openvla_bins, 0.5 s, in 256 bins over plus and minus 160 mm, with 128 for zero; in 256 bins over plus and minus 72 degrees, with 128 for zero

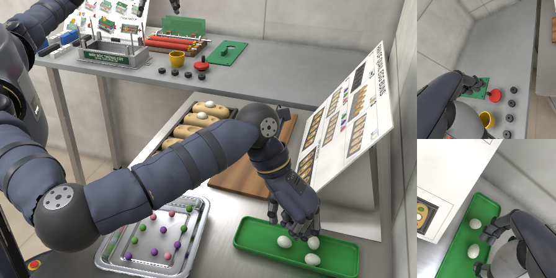R 146 161 726, -15 77 62, 87 40 -28, 33, tips 15 23 124, 24 70 125, 7 71 125, -10 40 66, -22 39 59. L -158 -399 1214, 1 83 56, -95 17 -24, 96, tips 15 12 123, 21 -106 124, 4 -106 125, -13 -107 122, -28 -104 102. Camera 605, -1 -83 -56

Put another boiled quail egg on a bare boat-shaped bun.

129 149 142 128 128 127 88 128 128 128 128 128 128 128 128 128 128 128 128 128 128 128 128 128 128 128 128 128 255 128 128 128 128 128 128 128 128 128 128 128 128 128 128 128
